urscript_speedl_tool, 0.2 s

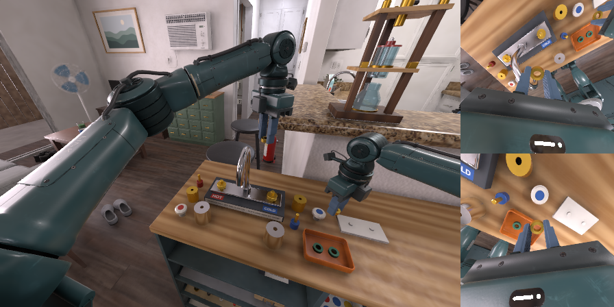R 315 387 328, -1 100 0, 89 0 45, 25. L 102 194 416, 1 100 -1, 45 -1 -89, 26. Base. Camera 495, 0 51 86, 100 0 0

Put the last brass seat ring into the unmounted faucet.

speedl(in_tool([0.000, 0.000, 0.000, 0.00, 0.00, 0.00]), a=5) # right
rq_move(255) # right
speedl(in_tool([0.000, 0.000, 0.000, 0.00, 0.00, 0.00]), a=5) # left
rq_move(255) # left
set_base([-0.006, 0.147, 0.00])
